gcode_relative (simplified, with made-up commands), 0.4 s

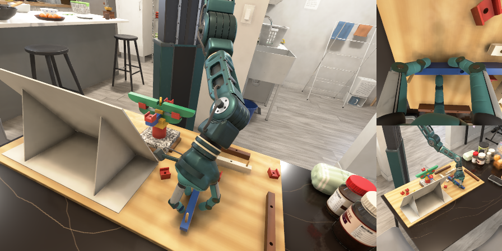R 498 -227 38, 0 0 -100, -27 96 0, 43, tips 0 -30 152, 26 15 153, -26 15 153. Base. Camera 732 -406 444, -72 43 -54, 44 89 12

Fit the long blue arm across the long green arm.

G91 G1 X0.4 Y1.0 Z-1.6 A0.0 B0.0 C0.0 S40.6
M100 (thumb) 0.0 2.2 -0.1
M100 (index) -2.5 -1.6 0.0
M100 (middle) 3.0 -1.6 0.0
